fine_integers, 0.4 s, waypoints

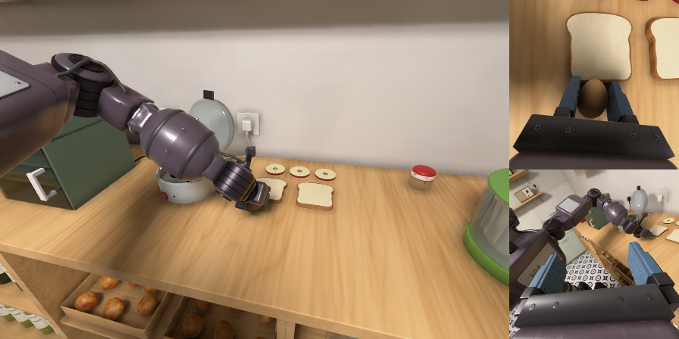R 495 -100 408, -28 96 -7, 94 25 -23, 94. L 610 442 29, 56 41 -73, 58 -82 -1, 41. Camera 338 -24 430, 43 75 -50, 86 -51 -2
49488,-10031,40848,-11722,-12361,-8050,9400,61045,44154,2898,-25907,-8161,-10273,4070

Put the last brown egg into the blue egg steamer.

49480,-10035,40860,-11722,-12361,-8051,9400,60103,45660,9671,-26301,-7395,-10457,3582
